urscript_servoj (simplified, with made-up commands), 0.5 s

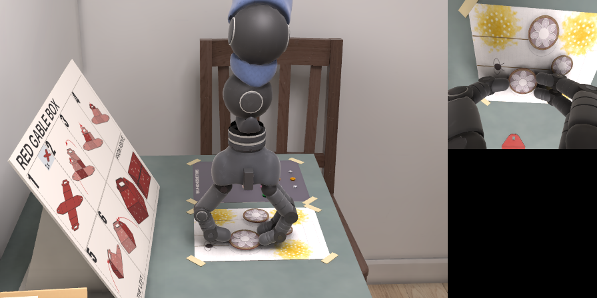R joints -51 131 21 113 -47 9 4, 655 -463 809, 0 0 -100, -76 65 1, 45, tips 0 -35 159, 15 32 160, -15 33 160. Torso joints 638. Base. Camera 1353 211 1426, -63 -66 -42, -72 69 1
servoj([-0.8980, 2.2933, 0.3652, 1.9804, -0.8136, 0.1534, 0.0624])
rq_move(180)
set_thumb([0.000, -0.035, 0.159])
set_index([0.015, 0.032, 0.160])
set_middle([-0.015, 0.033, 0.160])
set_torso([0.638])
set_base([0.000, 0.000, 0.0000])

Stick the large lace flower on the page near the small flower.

servoj([-0.9092, 2.2946, 0.3652, 1.9757, -0.8055, 0.1485, 0.0612])
rq_move(206)
set_thumb([0.000, -0.032, 0.158])
set_index([0.015, 0.030, 0.159])
set_middle([-0.015, 0.030, 0.159])
set_base([0.000, 0.000, -0.0005])
